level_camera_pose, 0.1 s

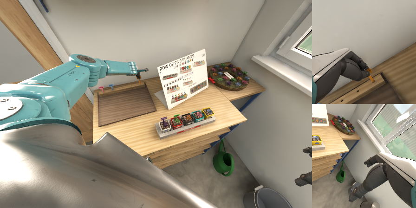R 429 362 61, 0 100 0, 77 0 64, 96, tips 15 -12 123, 21 106 124, 4 106 125. L -131 551 701, 18 96 21, 33 14 -93, 0, tips 15 -40 124, 22 -51 125, 4 -53 125. Base. Head 32 52. Camera 655, 0 78 62, 100 0 0
R607590265500600500577500564096t500500500i500500500m500500500 L467638425518596521533514407000t500500500i500500500m500500500 B500500500 E500500

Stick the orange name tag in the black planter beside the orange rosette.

L468629424518596520533514407000t501487495i499509496m500505498
